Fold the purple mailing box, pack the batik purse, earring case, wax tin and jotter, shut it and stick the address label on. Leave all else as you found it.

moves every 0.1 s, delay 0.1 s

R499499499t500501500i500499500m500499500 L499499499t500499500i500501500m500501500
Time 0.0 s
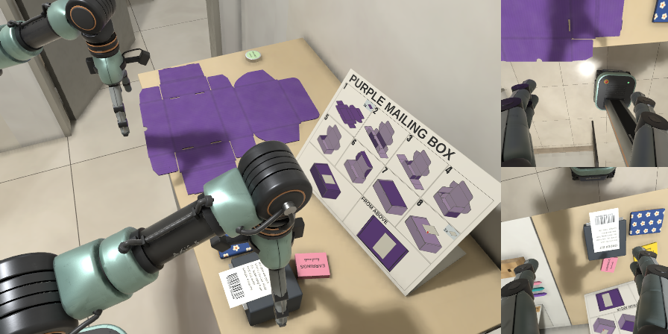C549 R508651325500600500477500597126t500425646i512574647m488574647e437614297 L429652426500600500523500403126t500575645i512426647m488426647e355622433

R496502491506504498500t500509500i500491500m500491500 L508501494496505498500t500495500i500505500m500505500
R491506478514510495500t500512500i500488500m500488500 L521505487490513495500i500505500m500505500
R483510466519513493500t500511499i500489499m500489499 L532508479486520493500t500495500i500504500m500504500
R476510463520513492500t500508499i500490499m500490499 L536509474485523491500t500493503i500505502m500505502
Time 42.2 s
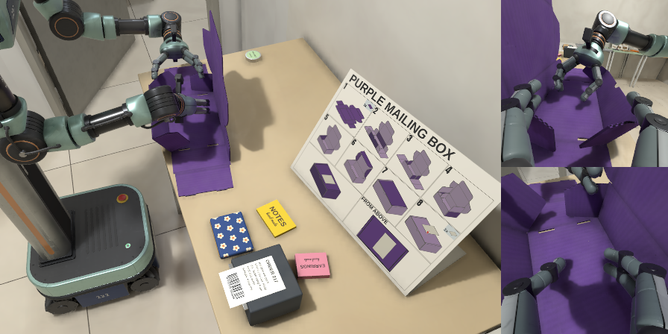C549 R458692475515567573599488491054t500464646i512535647m488535647e374663411 L446685502521510403402497479120t500569646i512432647m488431646e360659536

R504459476505490499500 L498507498502500492500
R504459477504490500500 L499507499502500492500
R504460477504490500500 L499507500502500492500
R502469483503492499500 L504505501t500491500i500508500m500509500
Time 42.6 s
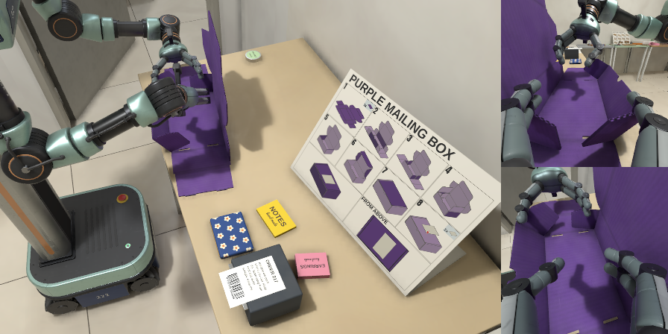C549 R459677467506563577599487503055t500463646i512535647m488535647e385660394 L446687501522510403403508479122t500570645i512432647m488430646e360659535

R501486492502496500500 L512504501501500498500t500487500i500511499m500513500
L515505500i500511499m500512500
L512507498t500491500i500511499m500512500
L507510496t500494500i500512500m500513500
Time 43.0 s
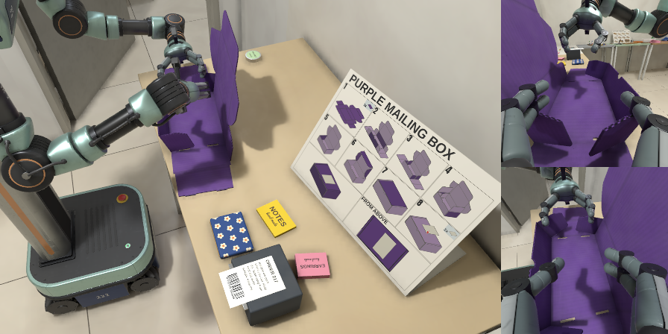C549 R460673465503562579599487507055t500463646i512535647m488535647e387658390 L451686501521510403403510480092t500557645i512448646m488447646e366657536

L504511495t500495500i500513500m500512500
L503512494500500500500t500494500i500506500m500511500
L502513492t500492500i500505500m500505500
L501514491t500491500i500504500m500503500
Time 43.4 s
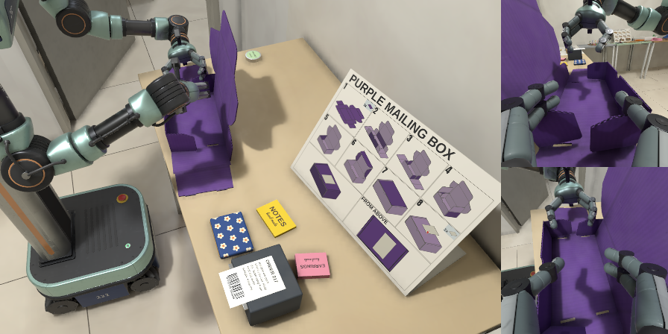C549 R459673465503562579599487506055t500463646i512535647m488535647e387658390 L453687499521510403403512480074t500549645i512457646m488460646e369656535

L500514490t500495500i500501500
L500514490t500499500i500504500m500504500
L500515490t500494500i500508500m500507500
L499514491t500490499i500511499m500508499
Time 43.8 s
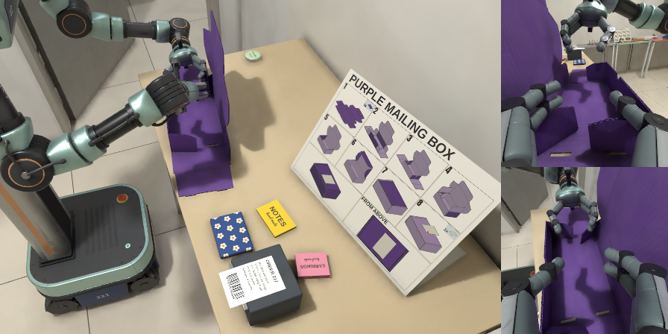C549 R459673465503562579599487506055t500463646i512535647m488535647e387658390 L454688495521511403403511480061t500542645i512464646m488465646e370656533

Li500508499
Lt500494500i500501500m500502500
Lt500498501i500497501m500499501
Lt500500501i500495501m500498501
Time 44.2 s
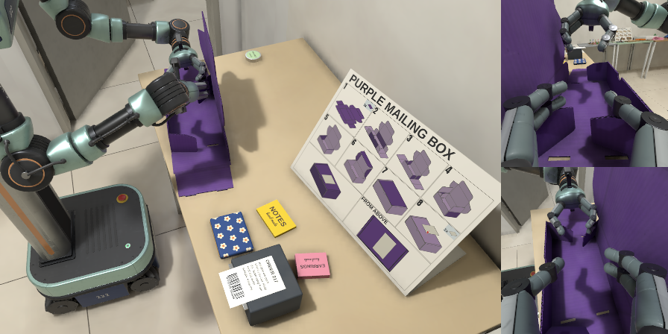C549 R459673465503562579599487506055t500463646i512535647m488535647e387658390 L454688495522511403403511479053t500536645i512467646m488465646e369656532

Lt500501501
L498513498t500501500i500497500m500498500
R504501500 Lt500502500i500497500
Lm500498500
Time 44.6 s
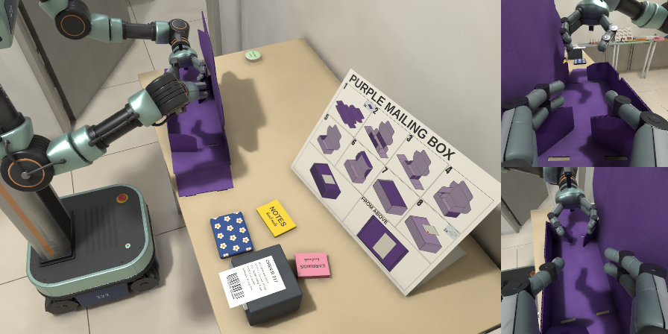C549 R460673465503562579599487506055t500463646i512535647m488535647e387658390 L454688495522511403403511479058t500538645i512463646m488463646e369656532

R503501500
hold
Li500499500
R502501499t500503500i500497500m500498500 Lt500501500
R505507485502501501500t500505500i500495500m500495500
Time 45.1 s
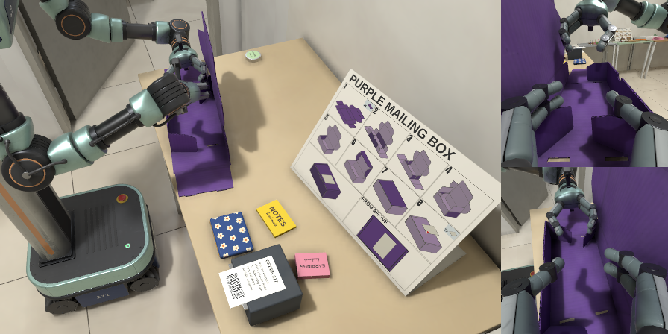C549 R460673465503562579599487506054t500464646i512535647m488535647e388658390 L454688495522511403403511480060t500539645i512462646m488462646e369656532

R509514466504503501500t500505500i500495500
R511519453505504502500t500505500i500495500m500495500
R512519450505504502500i500498500m500498500
R512519452505504502500t500512497i500491498m500491498 Lm500499500
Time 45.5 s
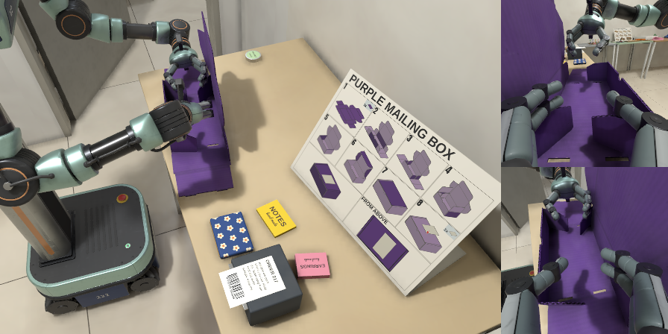C549 R464679448505557582599489501043t500470646i512530647m488530647e387650372 L454688494522511403403511480061t500540645i512461646m488462646e369656532

R513520452505504502500t500503499i500497499m500498499
R512519453505504502500t500498500i500500501m500500501
R513520453504504502500i500503501m500502501
R522520469503503501500
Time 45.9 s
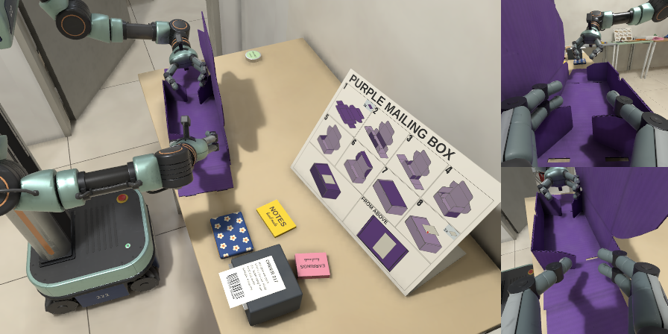C549 R468687428509551586600492495039t500472645i512527647m488528647e388642361 L454688494522511403403511480061t500540645i512461646m488462646e369656532

R533519491
R541518506
R541518510
R525514521499500501500
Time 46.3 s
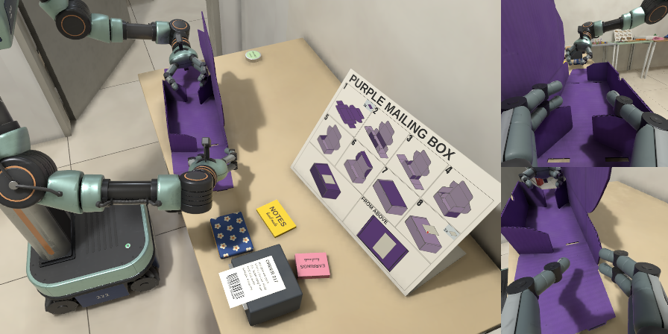C549 R483695427509549587599492494040t500471645i512528647m488528647e401647374 L454688494522511403403511480061t500540645i512461646m488462646e369656532

R505510534t500497501i500503500m500503500
R486505528
R476501510499501500500m500503500
R474498501499506502500t500496500i500504500m500505500
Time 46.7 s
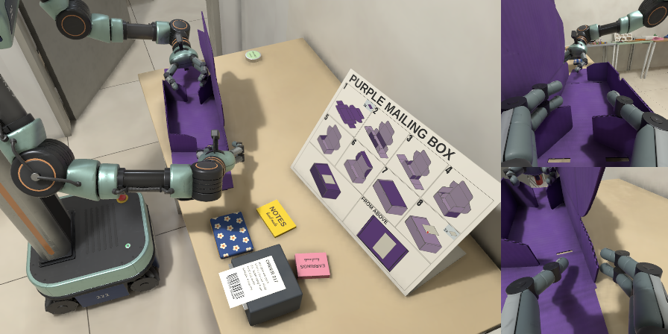C549 R480697436509550586600493494045t500468646i512531647m488530647e398650378 L454688494521511403403511480061t500540645i512461646m488462646e369656532

R477496505498513505500t500498500i500502500m500502500
R479495509498517508500t500494500i500506500m500506500
R480494511499518508500t500498500i500503500m500503500
R483495512499516507500t500494500i500506500m500506500
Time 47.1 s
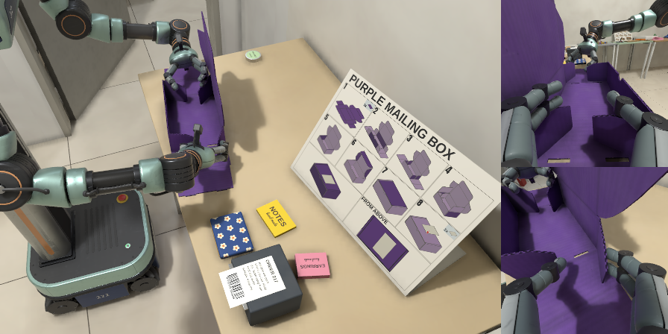C549 R471696438523554581596501473054t500465646i512537647m488537647e383650371 L454688494521511403403511480062t500540645i512461646m488461646e369656532

R488495513500514507500i500503500m500503500
R491495516501513506500t500488500i500505499m500505499
R493496516500513506500t500490500i500502499m500502499
R492496516500512506500t500488500i500504499m500504499
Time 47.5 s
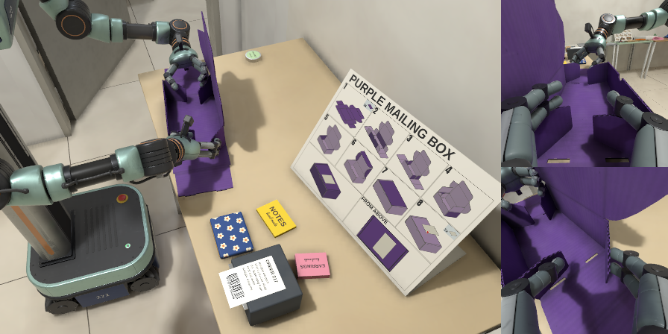C549 R466694443533557575589509455065t500460645i512543646m488543646e374651371 L454688494522511403403511480062t500540645i512461646m488461646e369656532

R492496515500512506500i500501500m500501500
R492498517500509504500t500496500i500501500m500501500
R491500520500504502500t500510499i500492500m500493500
R493501523t500524497i500483499m500484499
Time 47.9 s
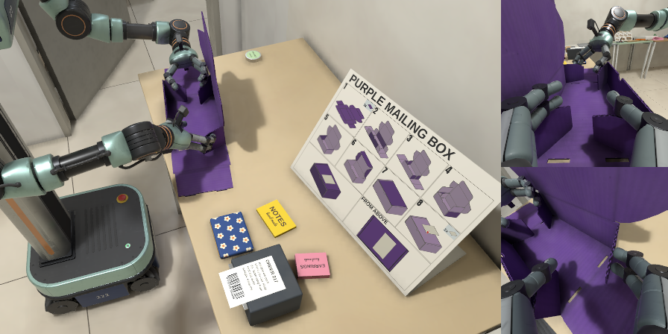C549 R463692449539559571582514444072t500456645i512547646m488544646e368654377 L454688494522511403403511480062t500540645i512461646m488461646e369656532

R496501524t500525496i500480499m500482499
R501501525t500511498i500487499m500491499
R505501524t500502500i500492499m500496500
R510501522t500489503i500501501m500503501
